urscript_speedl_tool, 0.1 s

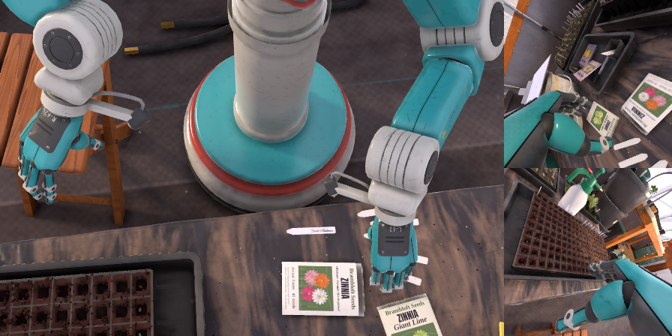R -190 534 211, 0 100 0, -62 0 -79, 63, tips 10 -8 81, 14 69 82, 3 70 83, -8 70 80, -19 69 68. L 157 651 141, 8 100 6, 2 -6 100, 44, tips 10 -5 82, 14 -58 83, 3 -58 83, -8 -59 80, -19 -60 72. Camera 806, 1 93 37, 100 -1 0

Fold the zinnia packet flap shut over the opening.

speedl(in_tool([0.000, 0.000, 0.000, 0.00, 0.00, 0.00]), a=5) # right
rq_move(0) # right
set_thumb([0.000, 0.000, 0.000]) # right
set_index([0.000, 0.000, 0.000]) # right
set_middle([0.000, 0.000, 0.000]) # right
set_ring([0.000, 0.000, 0.000]) # right
set_little([0.000, 0.000, 0.000]) # right
speedl(in_tool([0.009, -0.020, 0.133, -0.07, 0.02, -0.70]), a=5) # left
rq_move(68) # left
set_thumb([0.000, 0.000, 0.000]) # left
set_index([0.000, 0.000, 0.000]) # left
set_middle([0.000, 0.000, 0.000]) # left
set_ring([0.000, 0.000, 0.000]) # left
set_little([0.000, 0.000, 0.000]) # left
